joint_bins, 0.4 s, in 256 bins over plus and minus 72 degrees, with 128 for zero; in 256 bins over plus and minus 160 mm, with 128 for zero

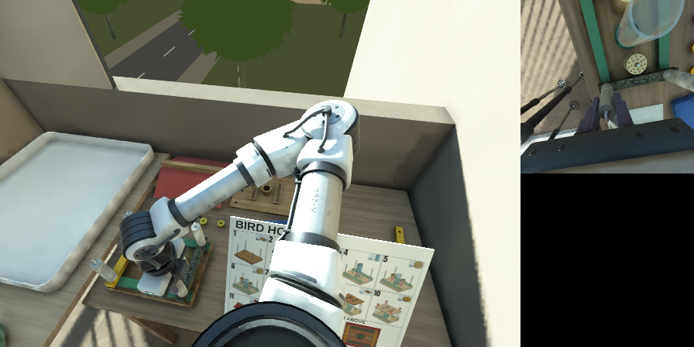R joints 19 101 -106 142 -96 71 38, 433 223 125, 0 0 -100, 99 -10 0, 24. Torso joints 667. Base. Camera 250 7 718, 68 6 -73, 9 -100 0

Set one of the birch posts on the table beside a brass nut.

131 133 140 130 140 131 125 38 128 128 128 128
